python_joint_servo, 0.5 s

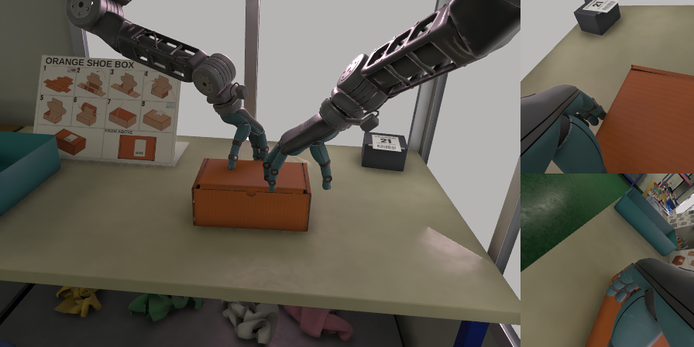R joints 26 73 -95 132 66 -49 -95, 85 -207 141, 10 7 -99, -84 54 -4, 88, tips 14 -5 124, 21 98 125, 4 99 125, -13 98 122. L joints -43 18 -52 117 -46 -63 86, 89 5 95, -16 -27 -95, -92 -30 24, 96, tips 15 10 123, 21 -103 125, 4 -104 125, -12 -105 122. Torso joints 578. Base. Camera -333 -773 495, 45 78 -43, 87 -49 4
right.servo_j([0.456, 1.272, -1.656, 2.299, 1.148, -0.857, -1.667])
right.gripper.move(0.088)
right.move_thumb(0.014, -0.005, 0.124)
right.move_index(0.021, 0.098, 0.125)
right.move_middle(0.004, 0.099, 0.125)
right.move_ring(-0.013, 0.098, 0.122)
left.servo_j([-0.746, 0.314, -0.903, 2.041, -0.794, -1.093, 1.506])
left.gripper.move(0.096)
left.move_thumb(0.015, 0.010, 0.123)
left.move_index(0.021, -0.103, 0.125)
left.move_middle(0.004, -0.104, 0.125)
left.move_ring(-0.012, -0.105, 0.122)
torso.move(0.578)
base.move(0.000, 0.000, 0.000)

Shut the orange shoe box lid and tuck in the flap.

right.servo_j([0.467, 1.374, -1.488, 2.272, 1.217, -0.682, -0.954])
right.move_thumb(0.014, -0.006, 0.124)
left.servo_j([-0.762, 0.293, -0.944, 1.936, -1.076, -1.048, 1.683])
left.gripper.move(0.085)
left.move_thumb(0.017, 0.005, 0.124)
left.move_index(0.021, -0.104, 0.125)
left.move_middle(0.004, -0.103, 0.125)
left.move_ring(-0.012, -0.104, 0.122)
